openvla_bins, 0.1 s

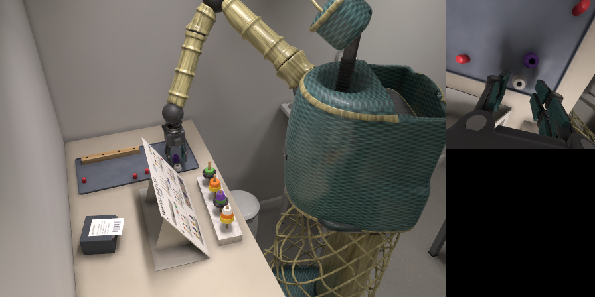R -204 39 1760, -1 79 61, 93 -22 30, 51. Base. Camera 2058, 1 -79 -61

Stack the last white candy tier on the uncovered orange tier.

128 128 128 128 128 128 116 128 128 128
